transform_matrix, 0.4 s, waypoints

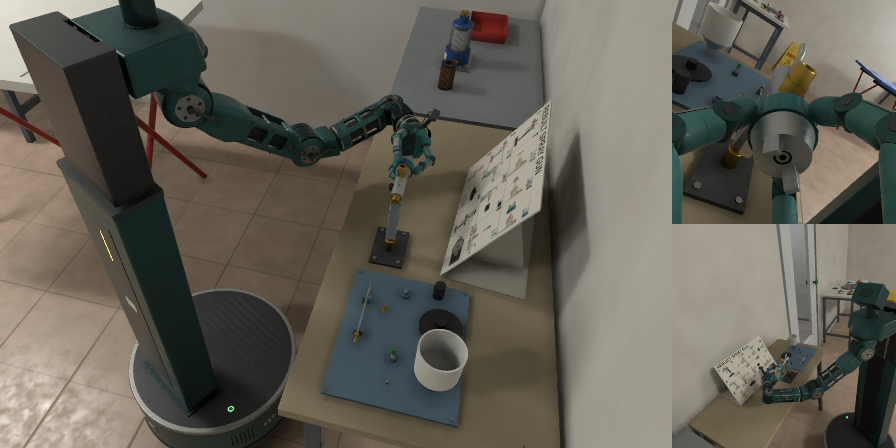R 419 -345 970, -87 -49 -1, -49 87 2, 40, tips 0 -29 152, 24 14 152, -24 14 152. Base. Camera -395 -894 1735, 52 49 -70, 70 -72 2
matrix: 0.004 -0.494 -0.869 0.419 -0.020 0.869 -0.494 -0.345 1.000 0.019 -0.006 0.970; gripper: 0.040; thumb: 0.000 -0.029 0.152; index: 0.024 0.014 0.152; middle: -0.024 0.014 0.152
base: 0.000 0.000 0.000

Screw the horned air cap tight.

matrix: 0.133 -0.480 -0.867 0.419 -0.237 0.834 -0.498 -0.345 0.962 0.272 -0.002 0.970; gripper: 0.045; thumb: 0.000 -0.032 0.152; index: 0.027 0.015 0.152; middle: -0.026 0.015 0.152
